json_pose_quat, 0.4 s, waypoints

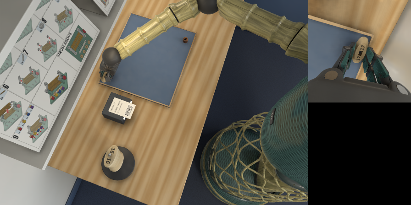R 951 -113 33, 27 -1 -96, 96 -4 27, 32. Base. Camera 527 401 1369, 10 -31 -95, -95 -30 0
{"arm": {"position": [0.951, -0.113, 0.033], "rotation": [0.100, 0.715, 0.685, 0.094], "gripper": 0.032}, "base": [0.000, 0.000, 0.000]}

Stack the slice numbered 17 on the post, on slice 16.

{"arm": {"position": [0.950, -0.113, 0.032], "rotation": [0.134, 0.710, 0.680, 0.127], "gripper": 0.026}}
